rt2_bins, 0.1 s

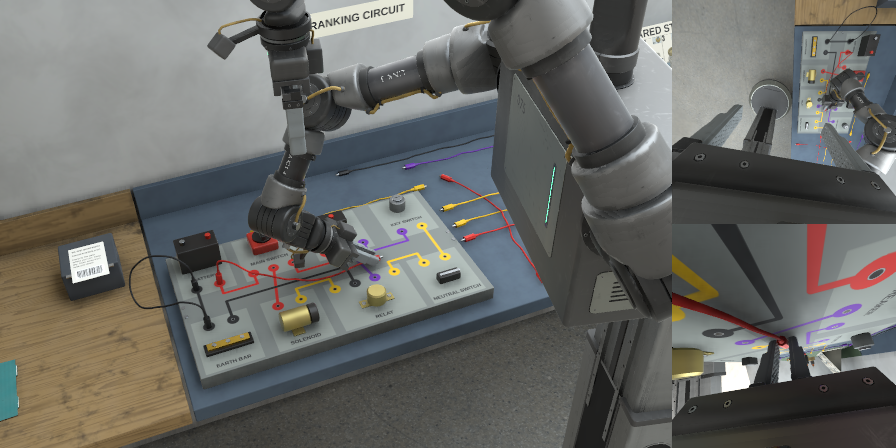R 310 -389 49, -76 -15 -64, 19 -98 0, 15. L 451 -79 590, 0 0 -100, 0 -100 0, 110. Base. Camera 470 828 1135, -6 -78 -63, -99 12 -5

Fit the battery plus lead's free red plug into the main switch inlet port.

0 128 128 128 128 128 128 255 128 128 128 128 128 128 0 128 128 128
